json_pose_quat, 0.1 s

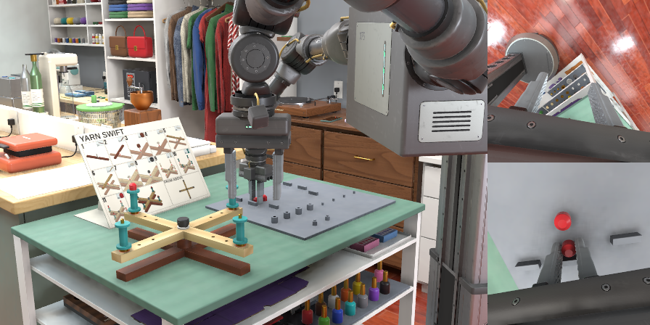R 280 -682 23, 0 0 -100, -68 73 0, 20. L 401 259 335, 0 0 -100, 96 -27 0, 60. Base. Camera 509 1137 600, -10 -97 -24, -99 11 -1
{"right": {"position": [0.280, -0.682, 0.023], "rotation": [0.001, -0.367, 0.930, -0.002], "gripper": 0.020}, "left": {"position": [0.401, 0.259, 0.335], "rotation": [0.000, 0.796, 0.605, -0.001], "gripper": 0.060}, "base": [0.000, 0.000, 0.000]}

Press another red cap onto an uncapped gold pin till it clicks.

{"right": {"position": [0.280, -0.681, 0.022], "rotation": [0.000, -0.368, 0.930, 0.000], "gripper": 0.000}}
